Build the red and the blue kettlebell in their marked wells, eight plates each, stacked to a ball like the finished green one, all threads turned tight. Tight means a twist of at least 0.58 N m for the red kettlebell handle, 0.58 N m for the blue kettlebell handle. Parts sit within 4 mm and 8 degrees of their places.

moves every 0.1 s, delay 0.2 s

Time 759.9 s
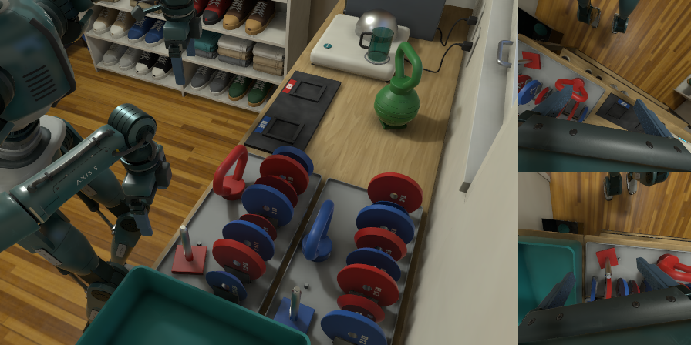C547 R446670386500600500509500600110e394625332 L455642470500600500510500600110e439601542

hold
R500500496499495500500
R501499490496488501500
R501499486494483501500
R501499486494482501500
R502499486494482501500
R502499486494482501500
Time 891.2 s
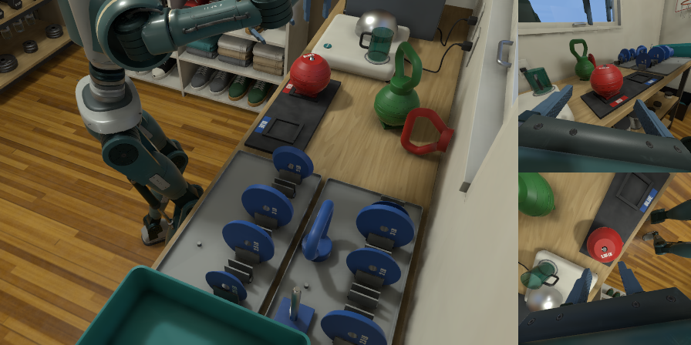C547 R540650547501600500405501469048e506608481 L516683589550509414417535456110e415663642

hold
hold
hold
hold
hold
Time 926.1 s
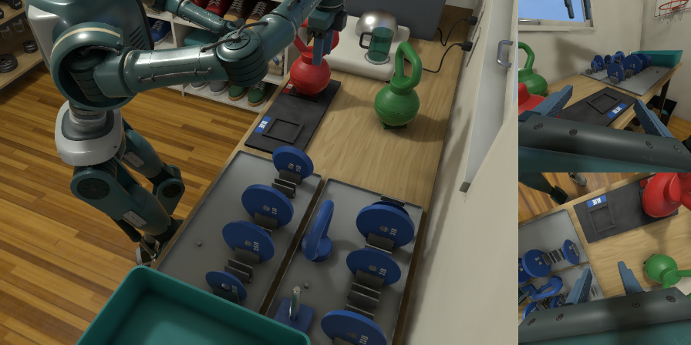C547 R537645478501600500542499591047e490611419 L498683529543508410413529460110e408663615

R497513455499481500500e486507462 L482501503495487508500
R496512453499481501500 L481501503495487508500
R495511453498481501500 L481502503495486508500
R495511453498481501500 L482503502495487508500
R495510453498481501500 L484502502496488507500
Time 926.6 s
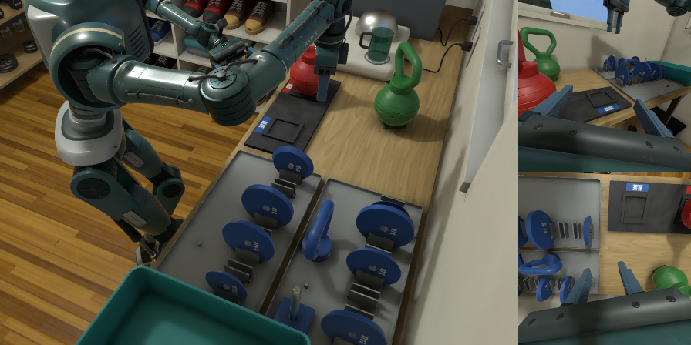C547 R535652453500600500508500600047e483616400 L488683531564508423423511437110e392664616

R495510452498481501500 L490501501497492505500
R494510452498481501500
R493510452498481501500 L501500500
R492509453497481502500e478502477
R492508453497481502500e478501479
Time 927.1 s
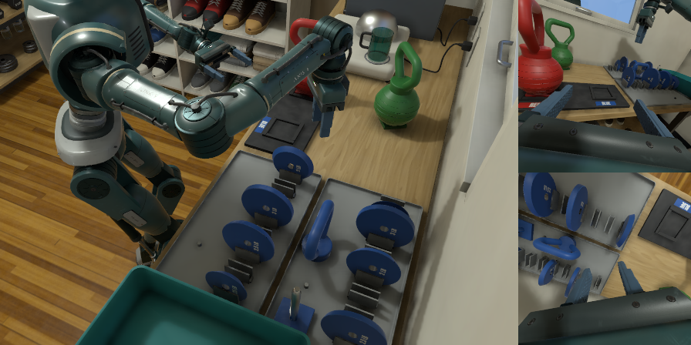C547 R532658428500600497473503596047e472620385 L483684532573510433432501426110e384666615

R492507453498481502500e477502480
R491507452497481502500
R490506452497481502500
R490506453497481502500
R490506453497481503500
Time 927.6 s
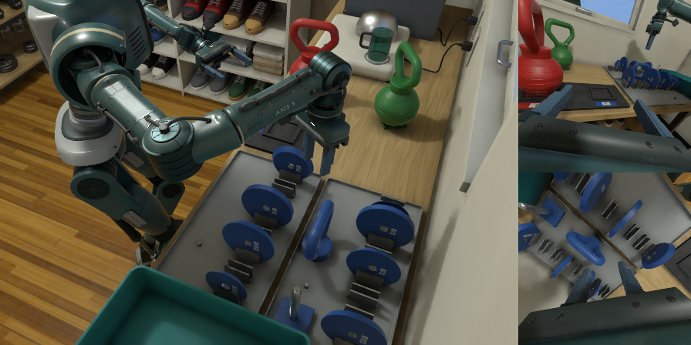C547 R528662403498600491442506581047e460621375 L483684532573510433432501426110e384666615

R490506453497481503500
R489507453496481503500
R489507453496481503500
R490508453497481503500
R490509454497481503500
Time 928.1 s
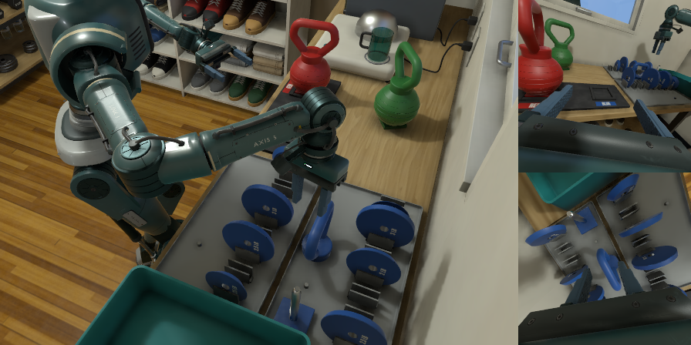C547 R522665378497599485417506556047e450623369 L483684532573510433432501426110e384666615

R490511456496482503500
R491514459496482503500
R492518463497481503500
R494524469497481503500
R495526475497482503500
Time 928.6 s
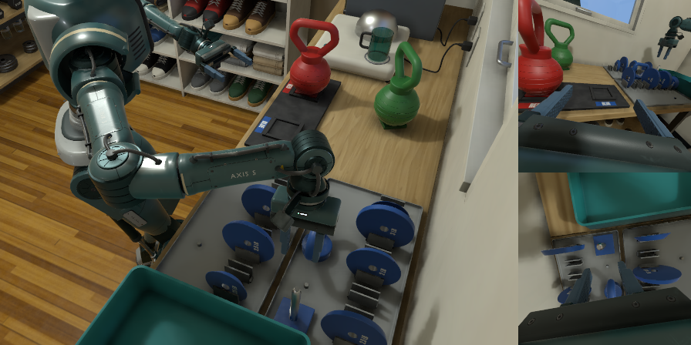C547 R517671355498598479403503525047e443624365 L483684532573510433432501426110e384666615

R498518486498489502500
hold
R500500500
hold
R500500500500500500500
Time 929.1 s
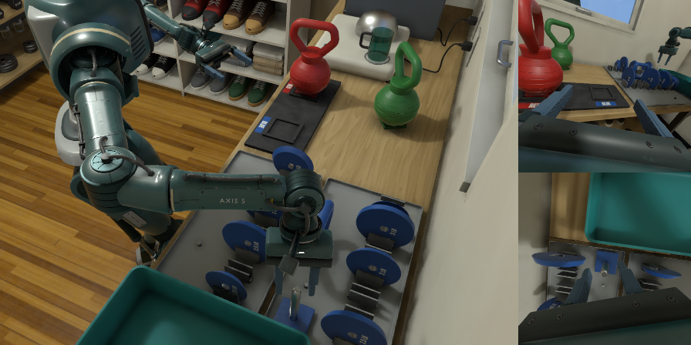C547 R515680346499597476400500505047e441625365 L483684532573510433432501426110e384666615

hold
R502508502500499500500
R504522503500498500500
R504533503500498500500
R502536502
R501533501
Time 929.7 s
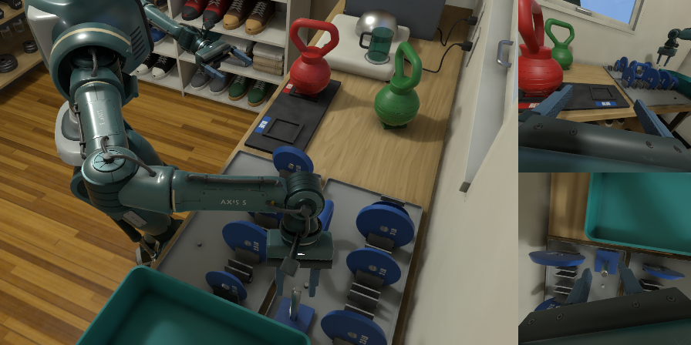C547 R516686347499597475400500503047e442626365 L483684532573510433432501426110e384666615

R500526500
R500517500
hold
hold
hold
